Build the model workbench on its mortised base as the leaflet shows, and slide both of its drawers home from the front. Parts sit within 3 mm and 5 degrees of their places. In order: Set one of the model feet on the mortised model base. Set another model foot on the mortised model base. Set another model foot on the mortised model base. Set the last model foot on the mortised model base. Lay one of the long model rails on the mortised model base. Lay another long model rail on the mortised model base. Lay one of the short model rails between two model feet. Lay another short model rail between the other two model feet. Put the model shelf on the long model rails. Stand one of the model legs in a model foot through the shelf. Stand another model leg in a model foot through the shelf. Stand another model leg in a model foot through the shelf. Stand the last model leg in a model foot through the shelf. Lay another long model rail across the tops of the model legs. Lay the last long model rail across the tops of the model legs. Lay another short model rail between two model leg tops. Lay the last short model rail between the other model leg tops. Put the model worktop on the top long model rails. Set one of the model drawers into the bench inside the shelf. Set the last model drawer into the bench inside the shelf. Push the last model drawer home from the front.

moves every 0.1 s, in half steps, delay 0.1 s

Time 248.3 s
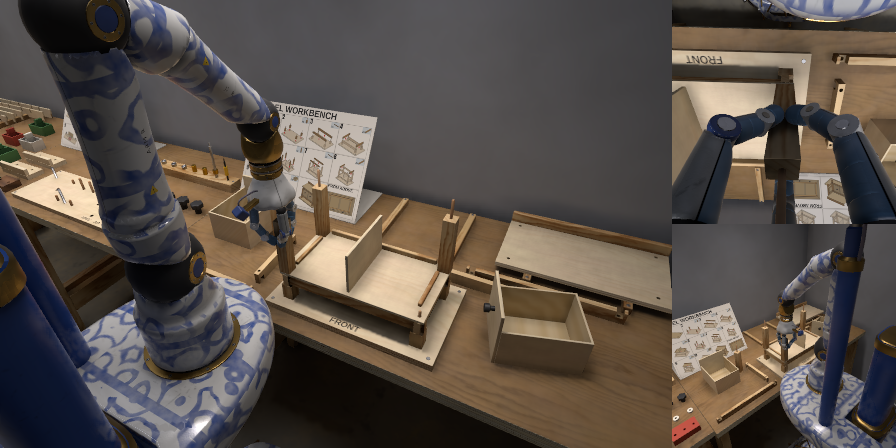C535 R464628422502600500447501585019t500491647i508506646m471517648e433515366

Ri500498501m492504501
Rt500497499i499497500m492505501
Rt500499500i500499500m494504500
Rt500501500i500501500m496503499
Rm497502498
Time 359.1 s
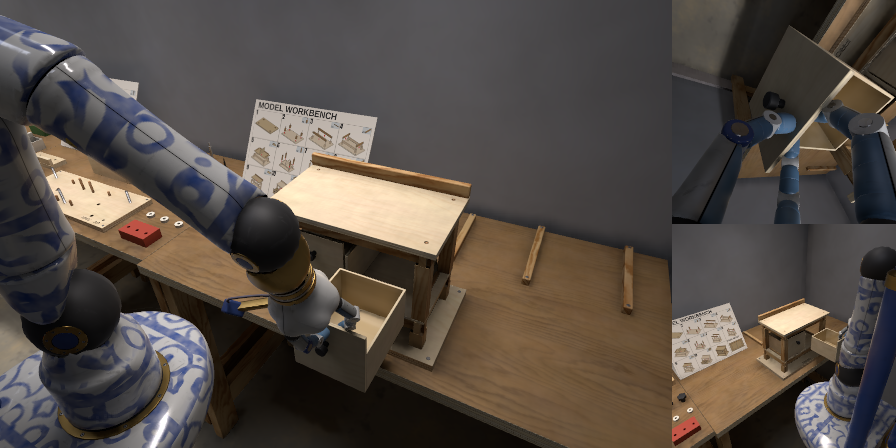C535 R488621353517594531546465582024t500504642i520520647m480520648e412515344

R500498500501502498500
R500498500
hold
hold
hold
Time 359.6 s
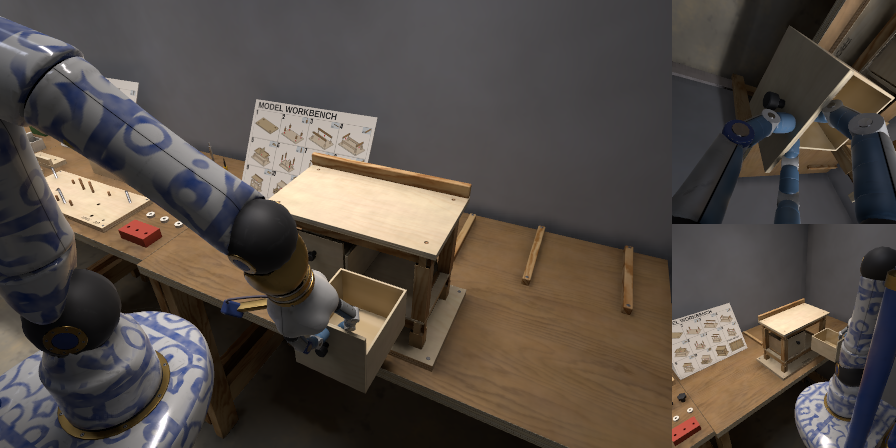C535 R488621353517593531547464581024t500503642i520520647m480520648e412515344

R507504514501498498500
R515508532
R524508547
R529504555
R534500561
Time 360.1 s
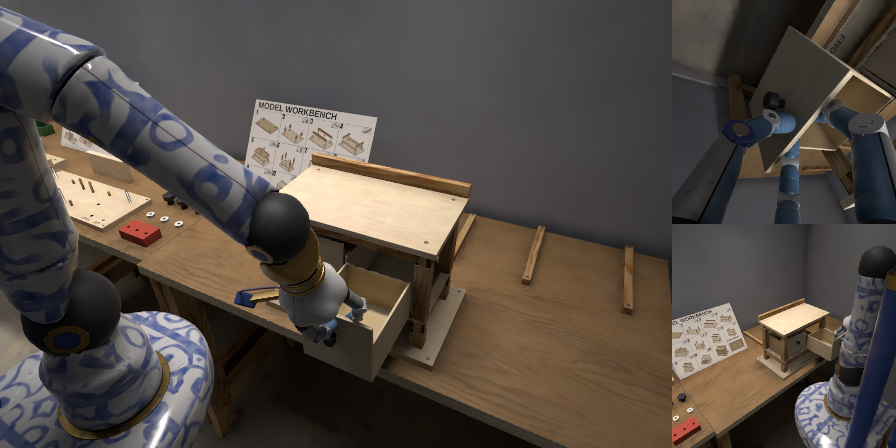C535 R492622362517594531546465582024t500503642i520520647m480520648e417515346

R536500565503500499500
R540500567
R540498567
R535498564
R532500557
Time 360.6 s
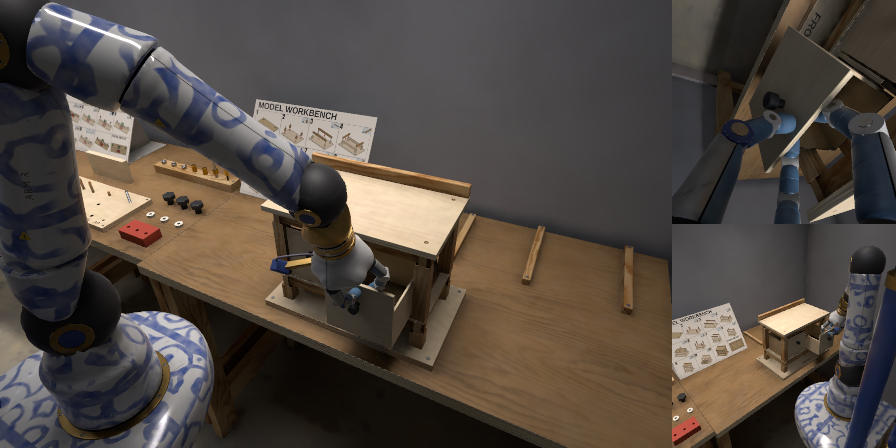C535 R503623380517594531546465581024t500504642i520520647m480520648e426517352

R525502545
R518504531
R508502517
hold
R502498501
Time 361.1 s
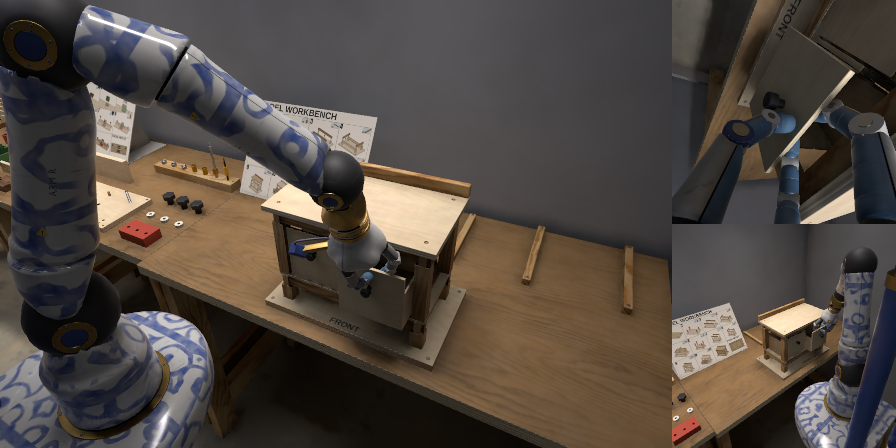C535 R506624386517593531546464581024t500503642i520520647m480520648e430518356

hold
hold
Rt500490506i510506500m490506500
Rt500473512i509505500m491505500
Rt500483507i510499499m490499499
R498500499500500500500t500489502i511500499m489500499
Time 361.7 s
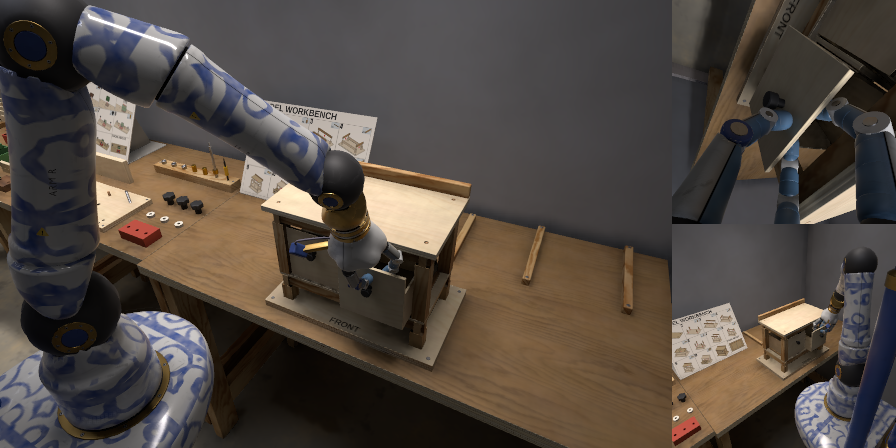C535 R506623386518593532546464581040t500488650i527524648m473524648e430518356

Rt500488501i506499499m494499499
R500500500t500488501i503500500m498500500
Rt500491499i499500500
Rt500501498i499499500
Rt500508498
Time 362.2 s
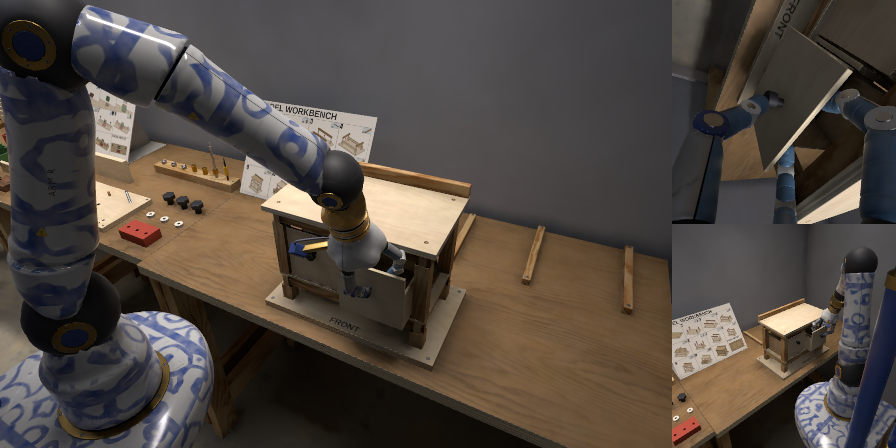C535 R506623386517593532546464581055t500475650i534522647m467522647e430518356

R500500500t500509499m500499500
Rt500507500
hold
R500496500
R498480499507500497500
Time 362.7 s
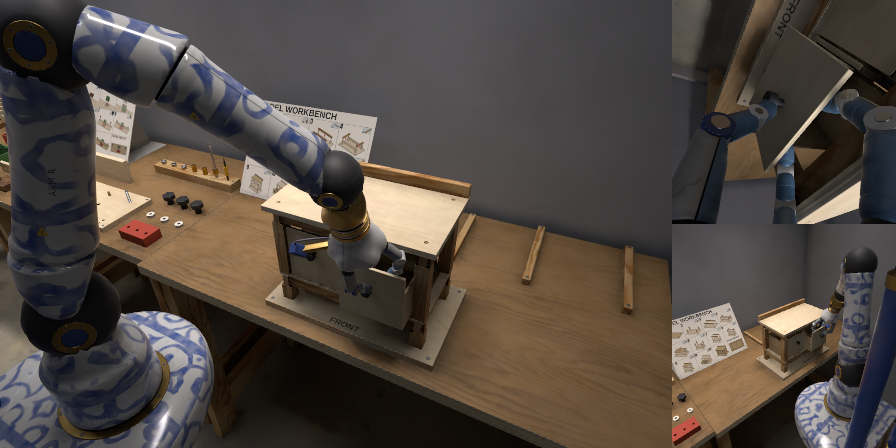C535 R506623386517593532546464581048t500484649i534522647m467522647e430518356

R496466495514500493500m500499500
R487476477522500488500
R478498464526500486500
R483528472526500486500t500502499i500499500
R493546488523500487500t500503498m500499500
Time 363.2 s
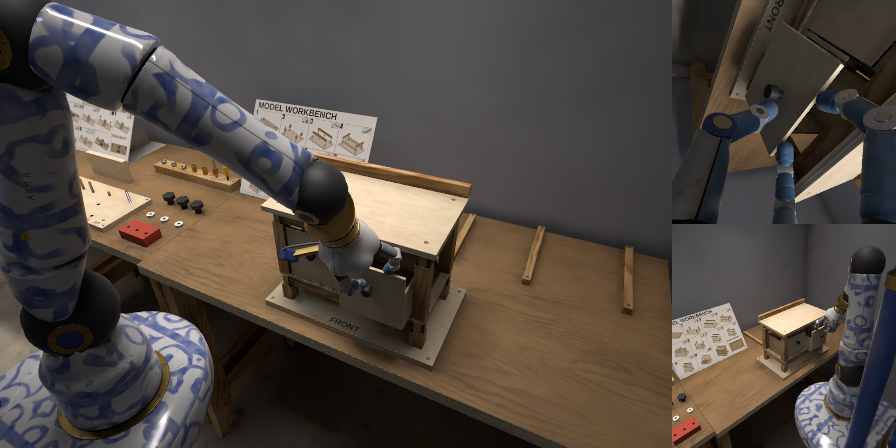C535 R503620382525585547542447574047t500485649i534521647m466521647e425516350

R509542511515500491500
R519524529508500496500i500499500
R521508540t500501499
R521502540
R518498531m499500499
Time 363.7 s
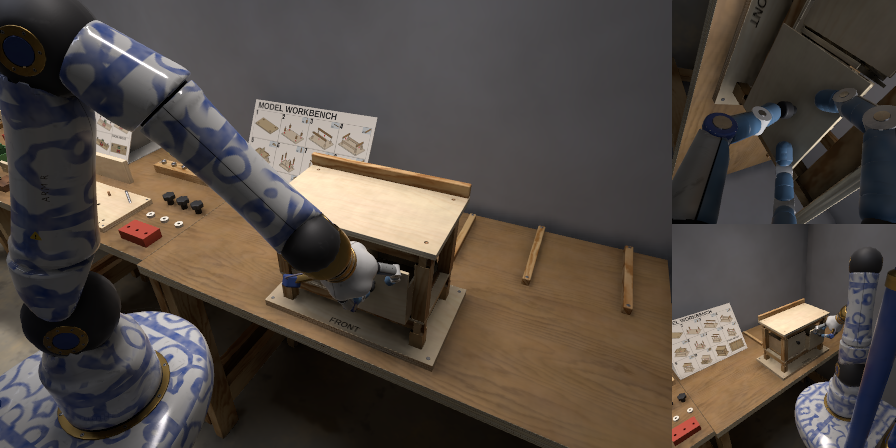C535 R507627388530578554539438568044t500488647i534520647m466520647e433519353

R512500522
R507498512501500498500
Ri501500500
Ri501501500m500501501
hold
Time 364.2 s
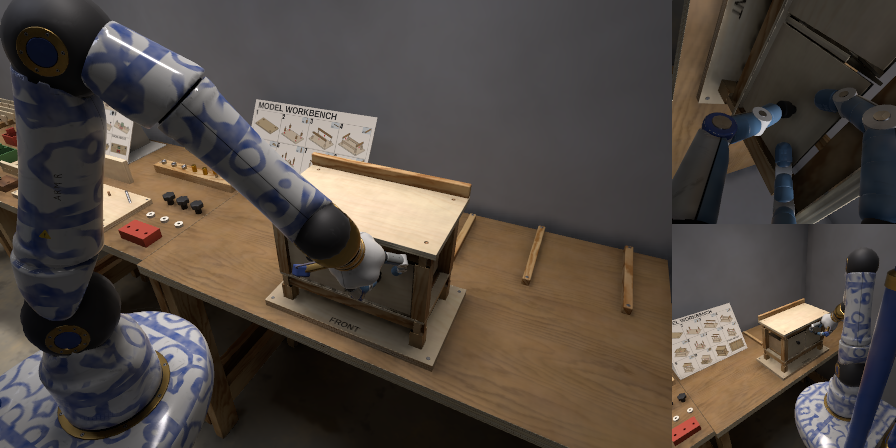C535 R509626392530578555539438568044t500488647i534520647m465519646e434519354

hold
R490498482t500488500i490494500m511494500
R480494465t500477500i495497500m507496500
R473484454499500502500t500474500i501501500m499500500
R473474454496500502500t500477500i510506500m489506500
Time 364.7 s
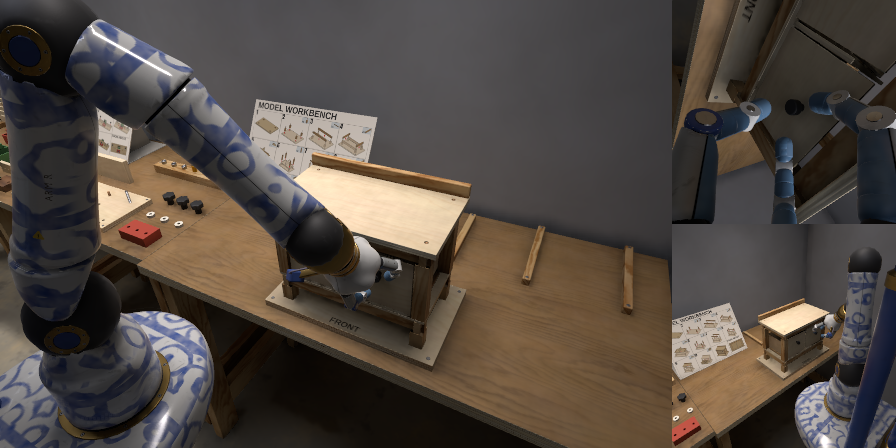C535 R506625385530578555539438568050t500468647i530517647m472516647e430518352

R473458451489500505500t500481500i514508500m484509500
R469444449485498509500t500486500i512507500m487508500
R473444451483500511500
R479454460485500509500
R489474476488500507500i502501500
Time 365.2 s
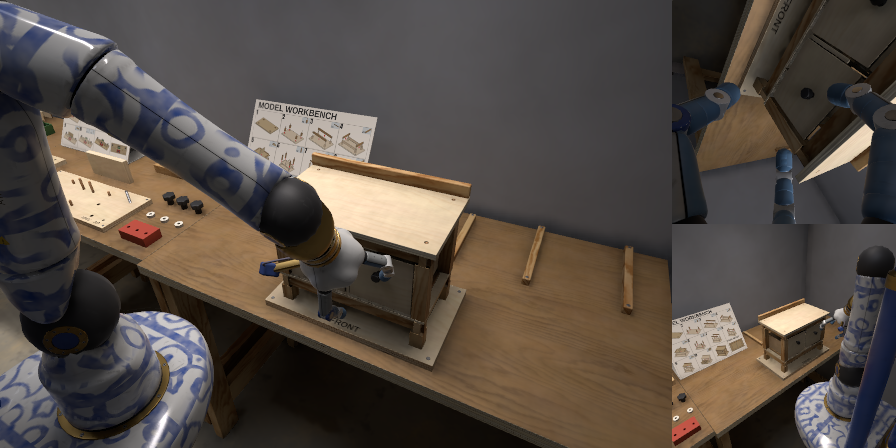C535 R499613373525585546542448574087t500448647i544526647m456526647e415515346

R496490492495500504500
hold
hold
hold
hold
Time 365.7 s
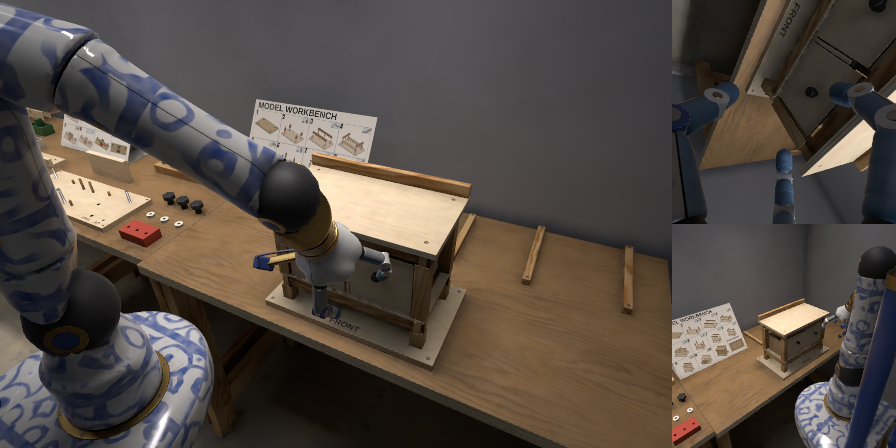C535 R498612372524587544543450575088t500448647i545526647m455526647e414515346

hold
hold
hold
hold
hold
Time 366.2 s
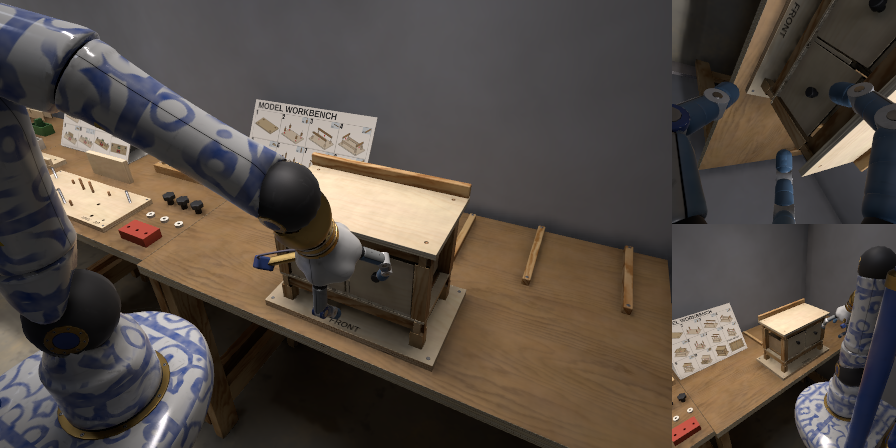C535 R498612372524587544543450576088t500448647i545526647m455526647e414515346

done
